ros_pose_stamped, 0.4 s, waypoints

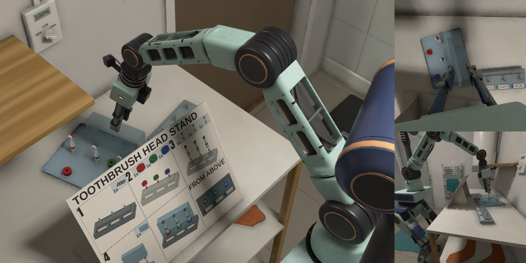R 674 85 962, 28 10 -96, 32 -95 -1, 35. Base. Camera -175 674 2078, 45 -47 -75, -72 -70 1
pose: {position: {x: 0.6736, y: 0.0845, z: 0.9617}, orientation: {x: -0.976, y: -0.158, z: -0.146, w: 0.028}}
gripper: {position: 0.0354}
base: {forward: 0.0000, left: 0.0000, turn_left: 0.000}

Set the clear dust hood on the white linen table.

pose: {position: {x: 0.6738, y: 0.0848, z: 0.9620}, orientation: {x: -0.976, y: -0.159, z: -0.146, w: 0.028}}
gripper: {position: 0.0603}
base: {forward: -0.0005, left: -0.0002, turn_left: 0.000}
